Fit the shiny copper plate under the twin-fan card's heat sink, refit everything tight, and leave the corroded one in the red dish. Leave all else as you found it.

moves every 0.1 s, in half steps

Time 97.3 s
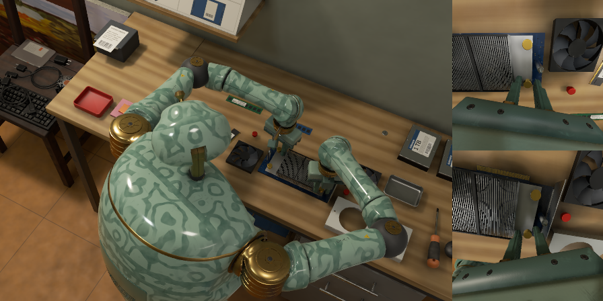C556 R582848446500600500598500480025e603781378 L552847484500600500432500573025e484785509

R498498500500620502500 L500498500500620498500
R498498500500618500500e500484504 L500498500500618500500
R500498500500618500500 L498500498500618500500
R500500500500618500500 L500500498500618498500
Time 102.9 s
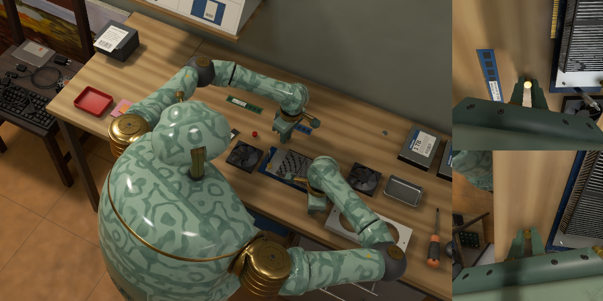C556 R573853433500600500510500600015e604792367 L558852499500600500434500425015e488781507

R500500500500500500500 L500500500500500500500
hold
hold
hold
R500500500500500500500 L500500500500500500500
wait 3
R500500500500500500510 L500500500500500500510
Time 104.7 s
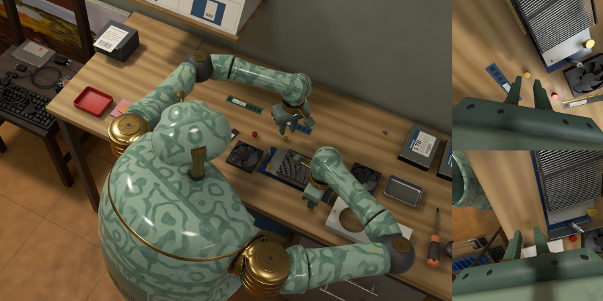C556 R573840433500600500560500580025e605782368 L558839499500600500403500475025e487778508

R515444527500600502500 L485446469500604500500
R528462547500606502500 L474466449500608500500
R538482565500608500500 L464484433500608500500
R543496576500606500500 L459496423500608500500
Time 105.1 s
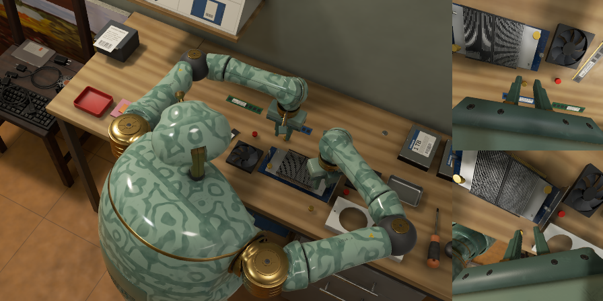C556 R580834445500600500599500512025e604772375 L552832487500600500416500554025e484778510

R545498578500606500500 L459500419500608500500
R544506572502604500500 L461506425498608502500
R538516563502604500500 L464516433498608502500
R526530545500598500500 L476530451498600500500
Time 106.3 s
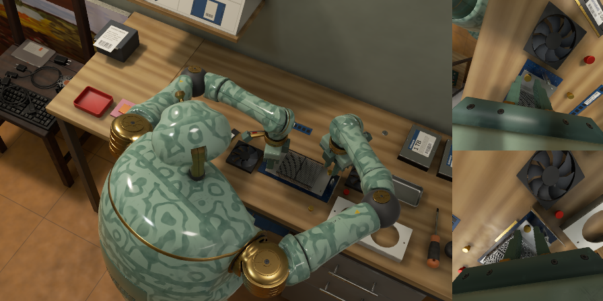C556 R590843462500600500552500415025e598771391 L544841469500600500517500598025e484793508

R500512500 L500514500
R500524500 L498524500
R498526500 L498526502
R498522500 L498522500
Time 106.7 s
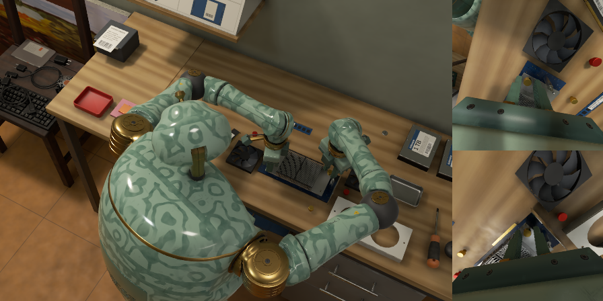C556 R590847462500600500552500415025e597773392 L544846469499600500517500599025e483796507

R500512500
L500502498
hold
hold
R498498500500500500483 L498500500500500498483
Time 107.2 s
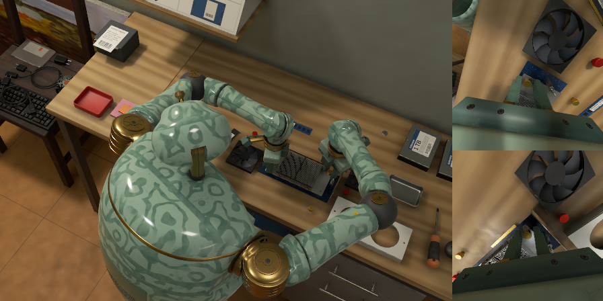C556 R590849462500600500552500415025e597774392 L544847469500600500517500598025e483797507

hold
L500498500500500500500
L500498500
R498498498500494500500 L500498500500496500500
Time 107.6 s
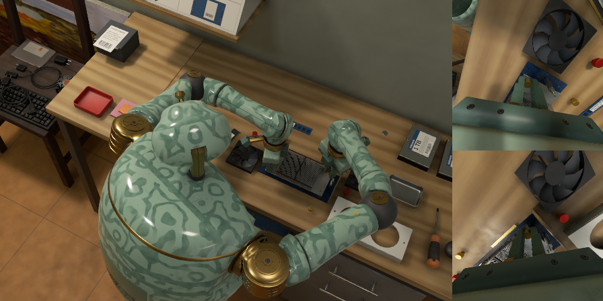C556 R590849462500600500552500415014e597774392 L543847469500600500517500598014e482797507

R498498500500478500500 L500498500500478500500
R498498500500458500500 L500498500500458500500
R498498500500442500500 L500498500500442500500
R498498500500428500500 L500498500500428500500
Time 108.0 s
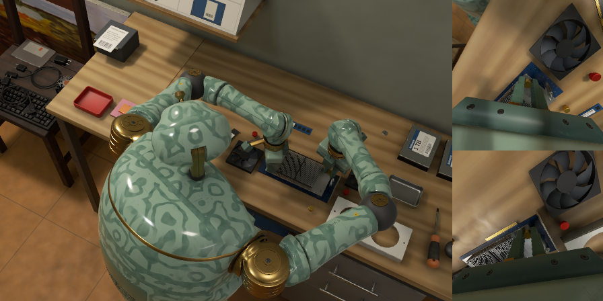C556 R590849462500600500574500432014e597776392 L543847469500600500490500599014e483795507

R500498500500408498500 L500498500500408500500
R500498498500390498500 L500498500500390502500
R500498498500382498500 L500498500500382502500
R500498498500382500500 L498498500502382502500
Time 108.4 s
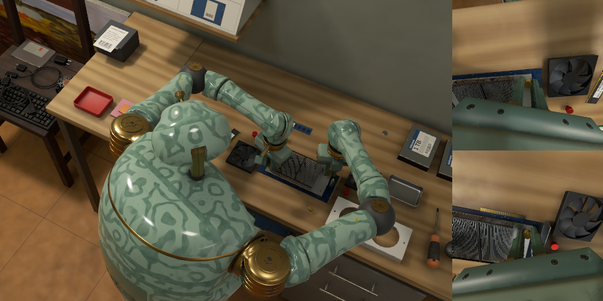C556 R590849462500600500600500504014e598781391 L544847469500600499423501563014e483789509

R500498500500382500500 L498498500502382502500
R500498500500382498500 L498500500502382502500
R500498500500382498500 L498500500500380502500
R500498500500382500500 L498500500500380502500
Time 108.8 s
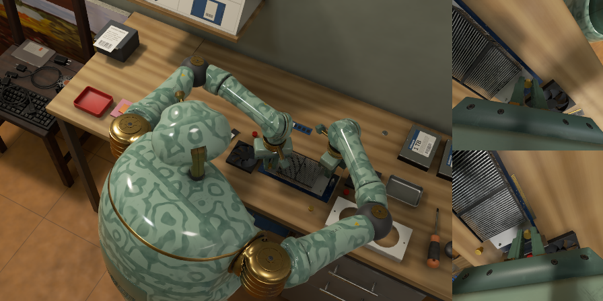C556 R590849462500600500560500580014e597786390 L544847469501600500402501480014e484783509

R500498500500380500500 L498500500502380502500
R500498500502380498500 L498500500500380502500e508476498
R502498500502382498500e498514496 L498500500500382502500
R502498500500380500500 L498500500500382502500
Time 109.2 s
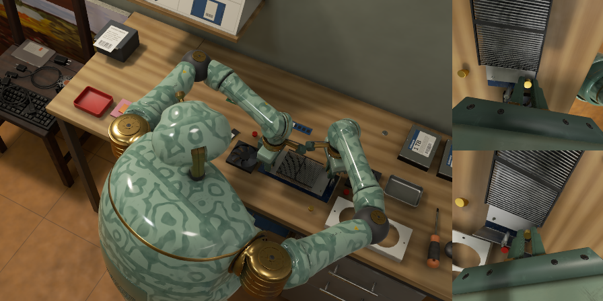C556 R590849462500600500475500597014e596790390 L544847469501600500455500411014e486777509

R502498500500380500500 L498500500500380502500
R500498500502382498500 L498500500500382502500
R500498500502382498500 L498500500500382502500
R500498500500394500500 L498500500500394502500
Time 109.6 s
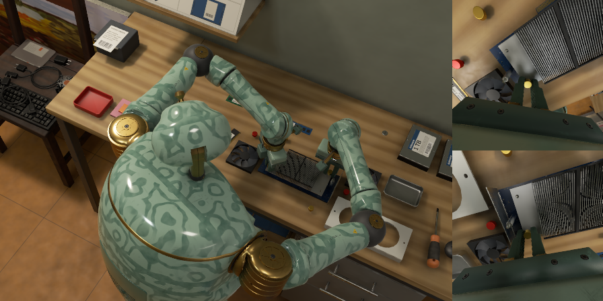C556 R590849462500600500408500540014e595795389 L544847469501600500542500409014e487770508

R500498500500436500500 L498500500500434502500
R500498500500478500500
hold
hold
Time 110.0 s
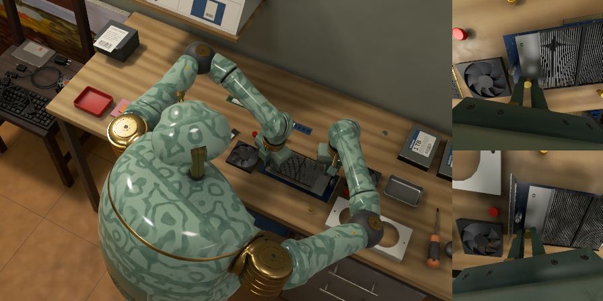C556 R590849462500600500401500512014e595796390 L544847469501600500566500425014e488768507

R500498500500550500510 L498500500500550500511
R500498500500600500500 L498500500500600500500
R500498500500620500500 L498500500500618500500
R498500498500622500500 L500498500500620500500
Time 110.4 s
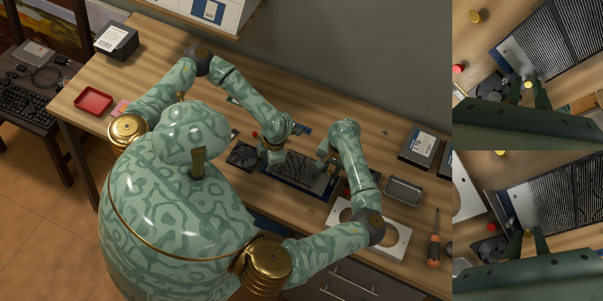C556 R590848462500600500424500565024e595793390 L543847469500600500514500401025e487772508

R498500498500620500500 L500498498500620500500
R500498500500620500500 L500498498500620498500
R500498500500620502500 L500500500500620498500
R498498498500618502500 L500500500500618500500
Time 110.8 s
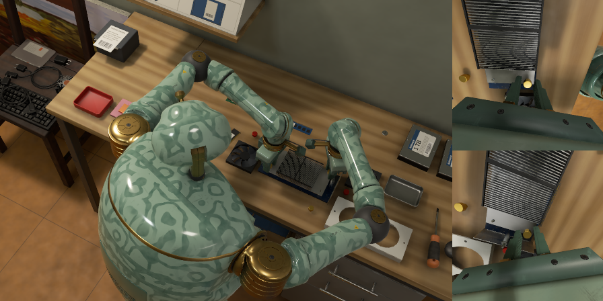C556 R590848462500600500505500600024e597789390 L544847469500600500430500428025e485779509

R498498498500618500500 L500500500500618500500
R498498500500618500500 L498498498500618498500e492536500
R498498500500618500500 L498498498500618498500
R498500500500618500500 L500498500500618498500
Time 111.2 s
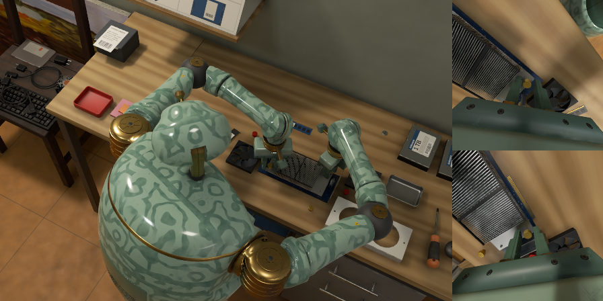C556 R590848462500600500581500559024e597785390 L543847469500600500400500509025e484786509

R500500498500618500500 L502498500500618498500
R500500498500618502500e502472504 L500500498500618500500
R500498500500618502500 L498500498500618500500
R500498500500620500500 L500498498500620498500
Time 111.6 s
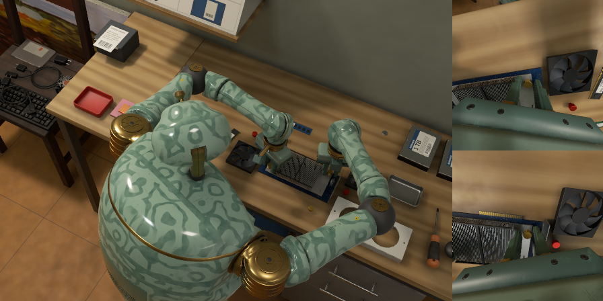C556 R590849462500600500597500474024e597779391 L544847469500600500445500583025e483791508

R498498500500620500500 L500498500500620498500
R498498498500610500500 L500500498500612500500
R498498498500570500500 L500500498500568500500
R498498500 L500498500500524500500
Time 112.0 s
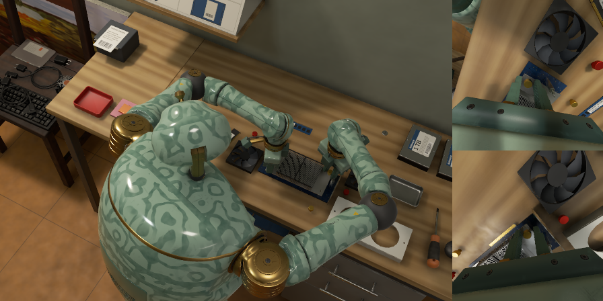C556 R590849462500600500553500415024e597775392 L544847469500600500516500599025e483796507

L498498500
hold
hold
hold
R500498498502450500486 L498500500500450500486
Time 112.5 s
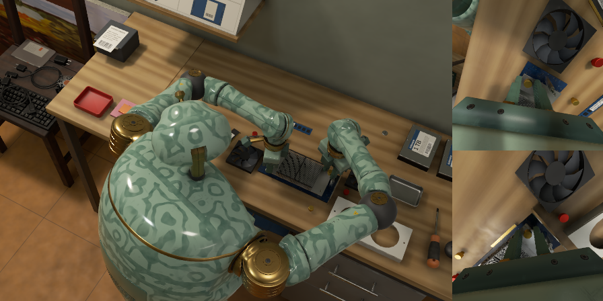C556 R590848462500600500552500415024e597775392 L544847469500600500517500598025e483796507

R500498498502400500500 L498500500500400500500e500484506
R500500500500384500500 L500498500500382500500
R500500500500382500500 L500498500500382500500
R500500500500380498500 L500498500500382500500
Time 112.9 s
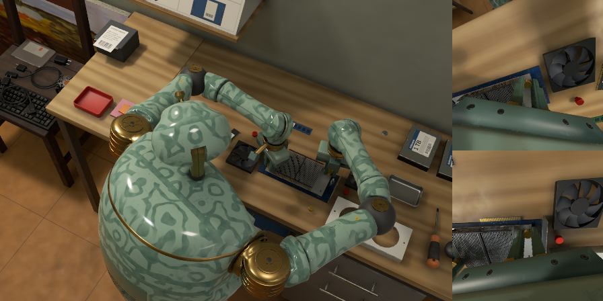C556 R590848462500600500598500479015e598780391 L544847469500600500440500580015e483791508

R500500500500382498500 L500498500500382502500
R500500500500382500500 L500498500500382502500
R500500500500382500500e498516498 L498498500502382502500
R500500500500382498500 L498498500502382502500
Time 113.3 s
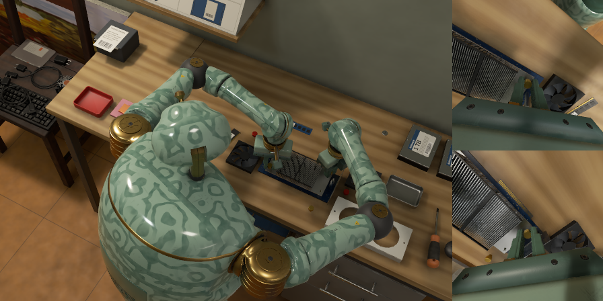C556 R590848462500600500577500563015e597785390 L544847469500600500400500504015e484785509

R500500500500380498500 L498500500502380502500
R500500500500380498500 L498500500500380502500
R500500500500382500500 L498500500500382502500
R500500500500382500500 L498500500500382502500e506478498
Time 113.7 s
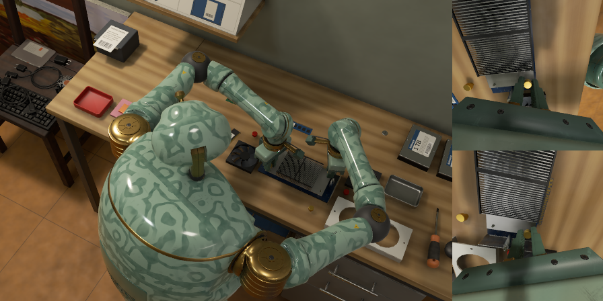C556 R590848462500600500498500600015e596789390 L544847469501600500435500424015e486778509

R500500500502382500500 L498500500500382502500
R500500500502380500500 L496500500500380502500
R500500498502382498500 L496500500500382502500
R500500498500382498500 L496500500502382502500
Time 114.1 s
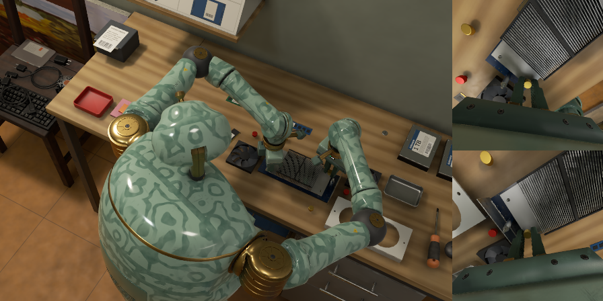C556 R590848462500600500421500561015e596794389 L544847469501600500519500402015e487772509

R500500498500390498500 L496500500502390502500
R500500498500430500500 L496500500500430502500
L496500500500476502500
hold
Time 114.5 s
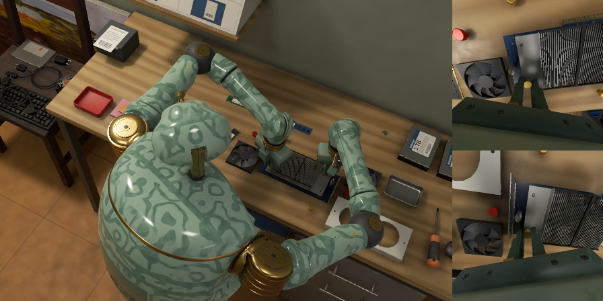C556 R590848462500600500401500512015e595796389 L544847469501600500566500425015e488768508

hold
L500498500500500500500
hold
hold
hold
L500498500500500500500
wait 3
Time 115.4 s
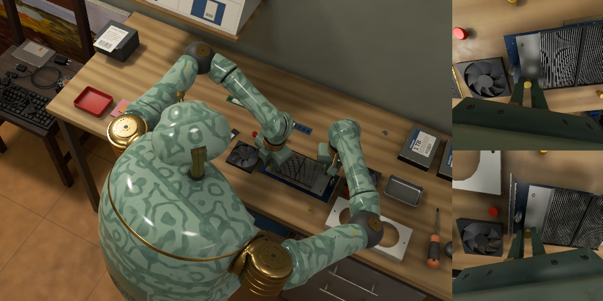C556 R590848462500600500401500512015e595796389 L544847469501600500567500426015e488768507

R500500498500508500510 L500500500500510500510
R500500498500550500500 L498500500500552500500
R500500498500596500500 L496500500500596500500
R498498500500616500500 L498500498500616500500
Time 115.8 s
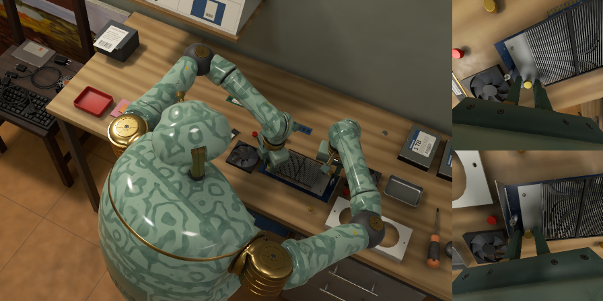C556 R590849462500600500412500547025e595795389 L544847469500600500535500406025e487771508

R498498500500620500500 L500498498500620500500
R498498500500620502500 L500498498500620500500
R500498500500618502500 L498500500500618498500
R500498498500620500500 L498500500498620498500
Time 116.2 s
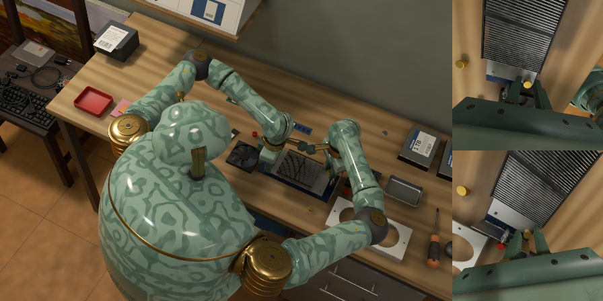C556 R590848462500600500481500598025e596791389 L544847469500600500449500414025e486777509

R498498498500620500500 L498500500500620500500
R498498500500620502500 L500498498500620500500
R500498500500618502500 L500498498500618498500
R498500500500618500500 L500498500500618498500
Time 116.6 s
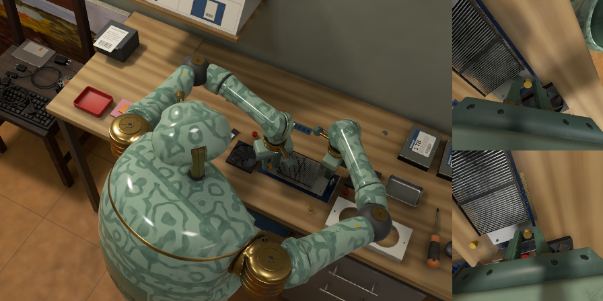C556 R590848462500600500566500575025e597786390 L544847469500600500401500487025e485783509

R498500498500618500500 L500500500500618498500
R500498498500618502500 L500500498500618498500
R500498500500618502500 L500498498500618498500
R498498500500618500500 L500498500500618500500
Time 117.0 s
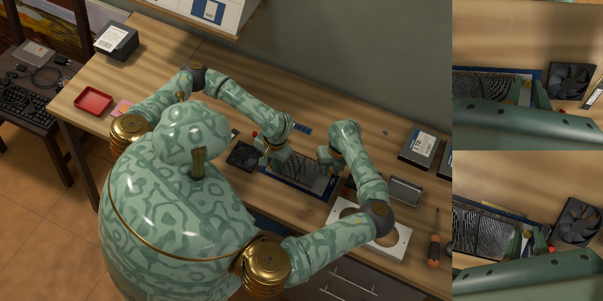C556 R590848462500600500600500496025e598782390 L544847469500600500428500569025e484789509

R498498500500618500500 L498500500500618500500
R500498500500618502500e500470506 L500500498500618498500e494536494
R498498498500612502500 L500498498500610498500
R498498498500568500500 L500498500500568498500
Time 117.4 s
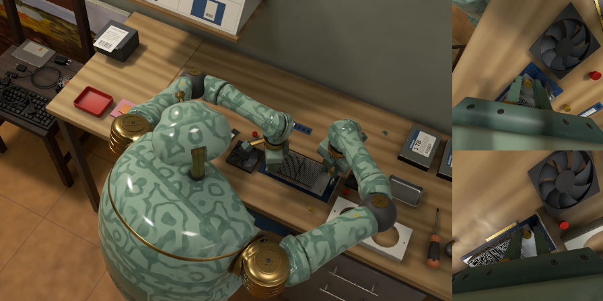C556 R590848462500600500560500420025e597776392 L544847469500600500507500600025e483796507

R498498500500522500500 L500498500500524500500
R500498500500504500500 L498500500
hold
hold
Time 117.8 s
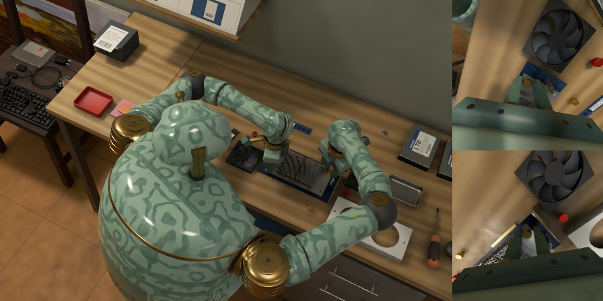C556 R590848462500600500552500414025e597775392 L544847469500600500518500598025e483796507

R498498500500448500486 L498498498500450500486
R500500500500400500500 L500500498500400500500
R500500498500382500500 L500498500500382500500
R500500500500380500500 L500500500500380502500
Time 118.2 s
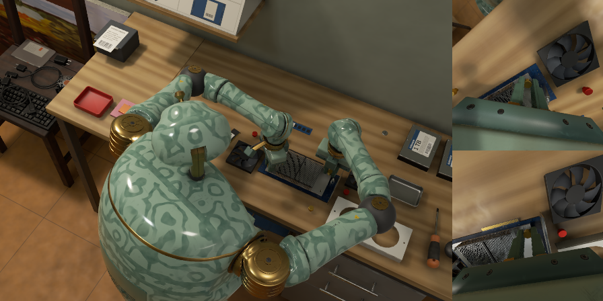C556 R590848462500600500591500458015e598779391 L544847469500600500460500592015e483792508

R500500500502380500500 L500500500500382502500
R500500500502382500500 L500500500502382502500e504476502
R500500500500382498500 L498500500502380502500
R500500500500380498500 L498500500502380502500
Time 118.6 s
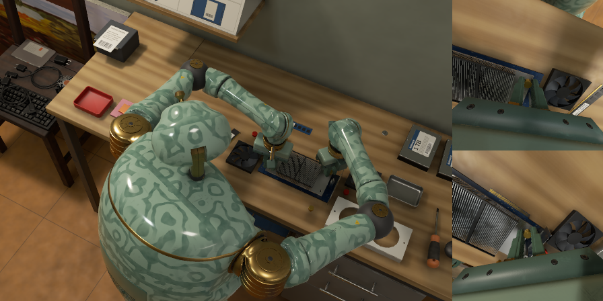C556 R590848462500600500590500544015e597784390 L544847469500600500403500526015e484786509

R500500500500380498500 L498500500500380502500
R500500498500382498500 L498500500500382502500
R500500498500380500500 L498500500502380502500
R500500498500380500500 L498500500502380502500
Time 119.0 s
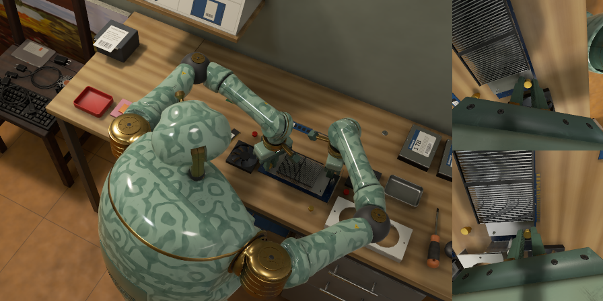C556 R590848462500600500521500598015e597789390 L544847469500600500420500440015e485779509

R500500498500382498500 L498500500500382502500
R500500498500380498500 L498500500500380502500
R500500498500380500500e498514498 L498500500502382502500
R500500498500382500500 L498500500502382502500
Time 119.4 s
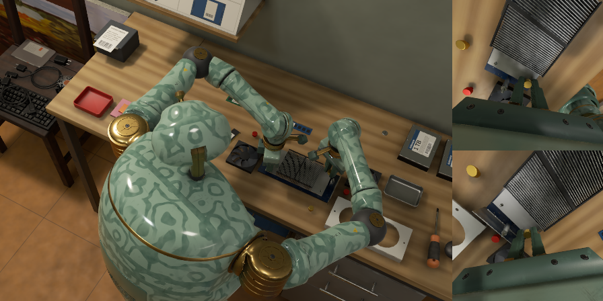C556 R590848462500600500436500577015e596793390 L544847469500600500497500400015e487773508

R500500498500382500500 L498500500500382502500
R500500498500382500500 L498500502500382502500e504476496
R500500498500382498500 L496500502502382502500
R500500498500390498500 L496500502502390502500
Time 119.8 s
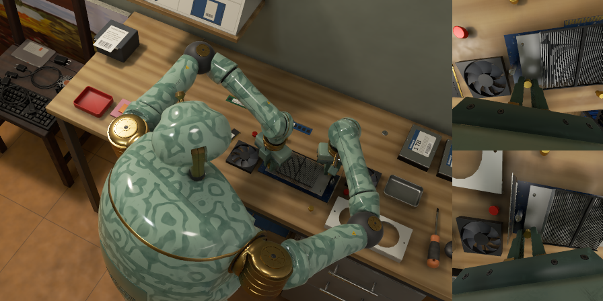C556 R590848462500600500400500499015e594797390 L544847469500600500575499434015e488767507

R500500498500430500500 L496500502502430502500
L496500502502474500500
hold
R502500498500500498500
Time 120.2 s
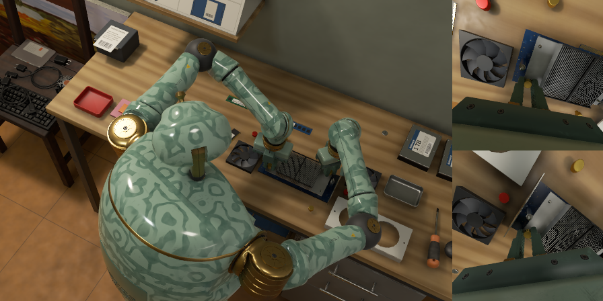C556 R590848462499600500405500468015e594799390 L544847469501600500592499462015e489764507

hold
hold
L498498500500500500500
hold
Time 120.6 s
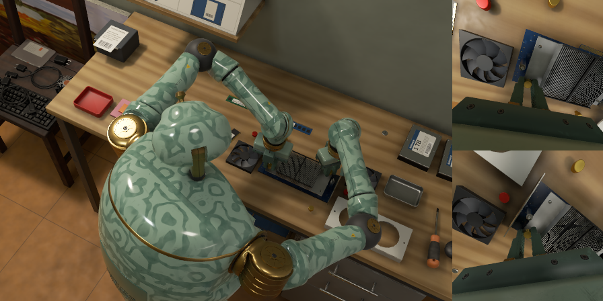C556 R590848462500600501405500468015e594799390 L544847469501600500593499462015e489764507

hold
hold
L500498500500500500500
hold
R500500498
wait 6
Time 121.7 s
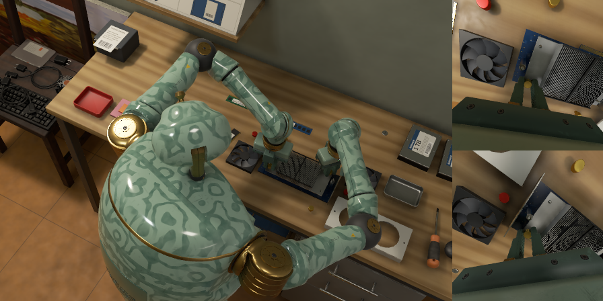C556 R590848462500600501405500468015e594799390 L544847469501600500593499462015e489764507

R500500498500550500510 L498500500500552500510
R500500498500600500500 L498500500500604500500
R500500498500620502500 L498500500500620500500
R498498500500620502500 L498500498500620500500
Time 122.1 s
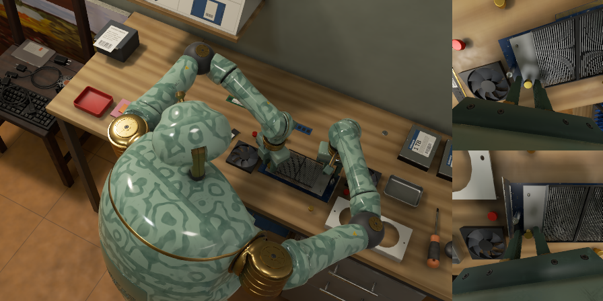C556 R590848462500600500407500537025e595796389 L544847469500600500545500411025e488769508

R498498500500620500500 L498500498500620500500
R500498500500618500500 L500500500500618498500
R498498498500618502500 L500498500500618498500
R500498498500620502500 L500498498500620500500
